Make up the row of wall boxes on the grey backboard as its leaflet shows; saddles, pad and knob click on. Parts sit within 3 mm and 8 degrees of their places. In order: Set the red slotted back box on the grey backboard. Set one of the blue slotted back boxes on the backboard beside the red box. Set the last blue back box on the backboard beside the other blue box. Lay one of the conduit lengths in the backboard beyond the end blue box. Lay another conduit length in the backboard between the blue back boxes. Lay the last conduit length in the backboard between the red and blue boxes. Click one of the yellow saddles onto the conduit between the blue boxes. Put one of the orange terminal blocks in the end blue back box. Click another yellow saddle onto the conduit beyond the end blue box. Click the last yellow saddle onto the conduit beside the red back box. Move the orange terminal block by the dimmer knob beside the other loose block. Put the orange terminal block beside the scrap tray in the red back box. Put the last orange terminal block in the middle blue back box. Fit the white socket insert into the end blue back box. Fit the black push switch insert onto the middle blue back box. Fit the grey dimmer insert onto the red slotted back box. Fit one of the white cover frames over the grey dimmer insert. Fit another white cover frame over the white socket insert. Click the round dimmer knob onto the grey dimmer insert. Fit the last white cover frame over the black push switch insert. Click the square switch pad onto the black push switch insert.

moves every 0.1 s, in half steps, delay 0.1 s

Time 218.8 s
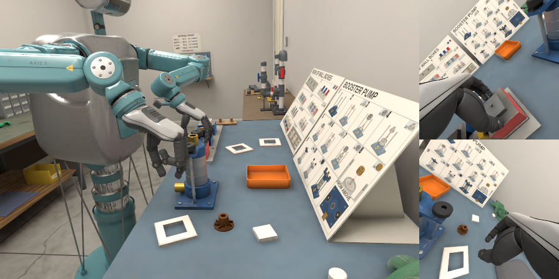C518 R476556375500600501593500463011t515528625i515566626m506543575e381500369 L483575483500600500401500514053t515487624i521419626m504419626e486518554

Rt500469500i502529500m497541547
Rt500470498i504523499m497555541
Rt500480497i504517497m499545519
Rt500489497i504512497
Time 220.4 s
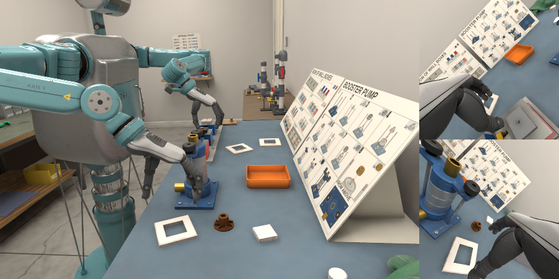C518 R474572377501600497600499500094t515492624i521602625m504602625e382500369 L498565489501600501401500514053t515487624i521419626m504419626e488510565

R496546505496466499500 L600514539501500498500
R496540505497470497500 L600514539
R497532503498476499500 L600514539501498498500e497496526
R497524503498482499500 L601516537503498500500e497496516
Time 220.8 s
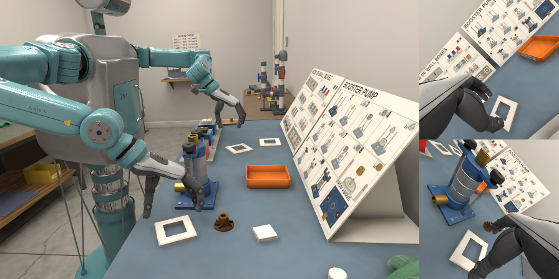C518 R474581378502600495597499523094t515492624i521602625m504602625e386502369 L519568497501600502401501513053t515487624i521419626m504419626e488510573

R499520502497488500500 L601514537e498500509
R500516500499494502500 L598516538501500498500e499506504
R500512500 L595514538e500506500
L583512531501500498500e500506490
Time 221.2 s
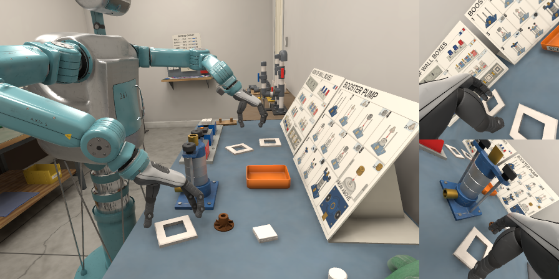C518 R474585378503600495595499530094t515492624i521602625m504602625e387502368 L538571504501600504401500513053t515487624i521419626m504419626e487510574

R500502500 L567510525501498498500e501506486
L547508518
L531506512501500498500
L516500505
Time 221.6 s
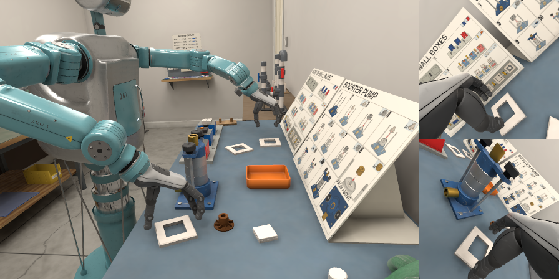C518 R473586378502600495595499531094t515492624i521602625m504602625e388503368 L552573510501600505401500512053t515487624i521419626m504419626e488511571

hold
L500500500
hold
hold
hold
